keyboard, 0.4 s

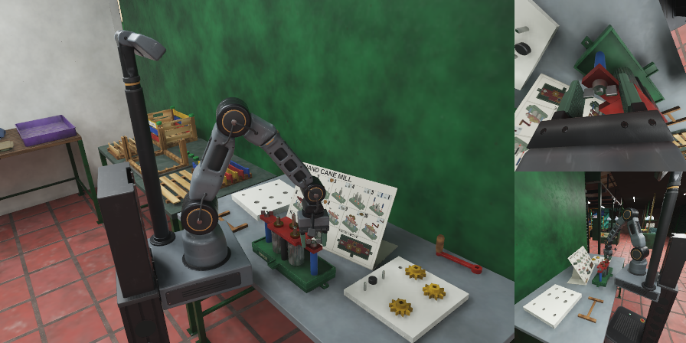R 131 753 1124, 0 100 -1, -100 0 -2, 56. Base. Camera 918, -3 40 92, 100 7 0

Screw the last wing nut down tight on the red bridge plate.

> q48
